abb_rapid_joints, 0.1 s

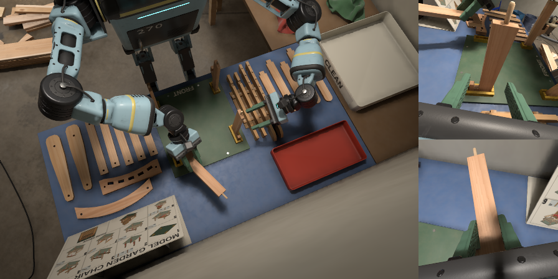R joints 126 21 -125 104 -135 52 83, 594 -75 137, 67 12 -73, 35 -92 18, 35. L joints 79 51 -67 83 -48 68 -85, 512 191 137, -10 -87 -48, -99 12 -2, 60. Torso joints 450. Base. Camera 782 -126 1112, -25 13 -96, 38 93 3
T_ROB_R: MoveAbsJ [125.7,20.9,-125.4,103.6,-135.4,51.7,83.4], vmax, fine, tool0;
T_ROB_R: g_MoveTo 34.8;
T_ROB_L: MoveAbsJ [79.2,50.9,-66.6,82.8,-48.4,68.4,-84.7], vmax, fine, tool0;
T_ROB_L: g_MoveTo 59.8;
Set_torso [450.1];
Set_base [0.0,0.0,0.0];

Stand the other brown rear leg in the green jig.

T_ROB_R: MoveAbsJ [130.9,20.3,-125.5,112.6,-138.7,53.9,80.3], vmax, fine, tool0;
T_ROB_R: g_MoveTo 0.4;
T_ROB_L: MoveAbsJ [78.8,50.7,-66.8,82.4,-48.4,68.3,-85.0], vmax, fine, tool0;
Set_torso [452.1];
Set_base [0.1,0.0,0.0];
